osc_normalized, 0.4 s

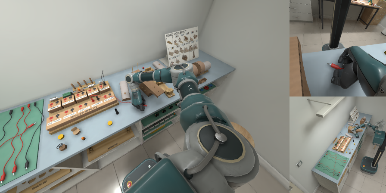R 423 -266 797, -27 -31 -91, -75 66 0, 12, tips 17 28 107, 17 66 108, 7 43 74, -10 40 66, -22 39 60. Base. Head -36 52. Camera 115 -48 1396, 50 -36 -79, -58 -81 0

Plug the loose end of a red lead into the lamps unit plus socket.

[-0.002, -0.007, -0.030, 0.000, 0.000, 0.000, 0.80, 0.003, 0.014, -0.001, 0.002, -0.012, 0.001, 0.000, 0.000, 0.000, 0.000, 0.000, 0.000, 0.000, 0.000, 0.000, 0.000, 0.000, 0.000, 0.000, 0.000]
